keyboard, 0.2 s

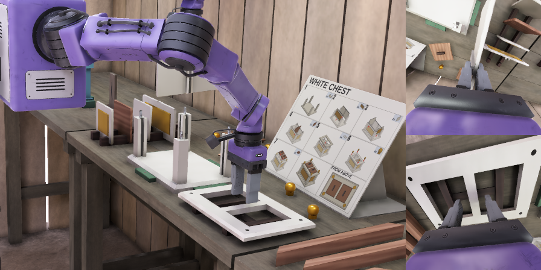R 123 536 1499, 0 100 0, -49 0 87, 52. L -26 310 2068, 0 100 0, -65 0 76, 15. Base. Camera 1417, 1 26 97, 100 -5 0

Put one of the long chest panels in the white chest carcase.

L> d11 f1 s48 e23 x7
